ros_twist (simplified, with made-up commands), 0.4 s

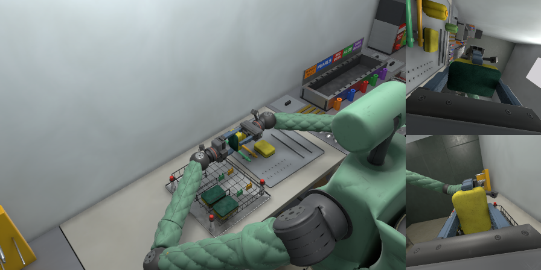R 727 -101 1035, -1 100 0, 100 1 0, 62. L 727 -90 1035, 1 -100 0, 0 0 100, 96. Base. Camera -216 740 2171, 62 -43 -66, -61 -79 -6

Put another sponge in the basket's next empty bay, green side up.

right_twist: {linear: {x: 0.000, y: 0.000, z: 0.000}, angular: {x: 0.00, y: 0.00, z: 0.00}}
right_gripper: {position: 0.067}
left_twist: {linear: {x: 0.000, y: 0.000, z: 0.000}, angular: {x: 0.00, y: 0.00, z: 0.00}}
left_gripper: {position: 0.090}
cmd_vel: {linear: {x: 0.000, y: 0.000}, angular: {z: 0.000}}
